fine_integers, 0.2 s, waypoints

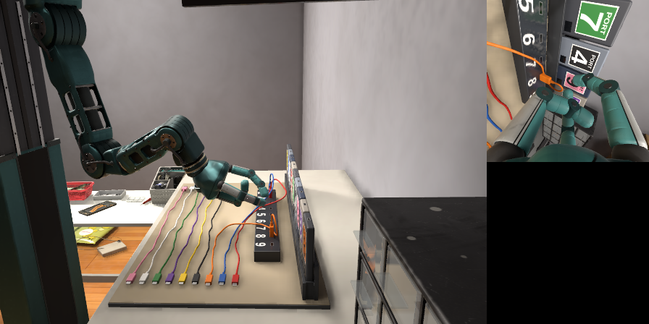R 593 -61 113, 90 9 -43, 44 -26 86, 24, tips 0 25 99, 15 9 153, -15 9 152. Base. Camera 759 -858 436, -23 93 -27, 97 24 -3
59345,-6115,11337,17464,14279,11875,2371,0,2497,9945,1546,893,15263,-1528,883,15248,0,0,0

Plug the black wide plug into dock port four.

59515,-4074,12291,19209,12939,12440,2418,0,2532,9967,1601,953,15324,-1532,900,15245,-11,0,-1
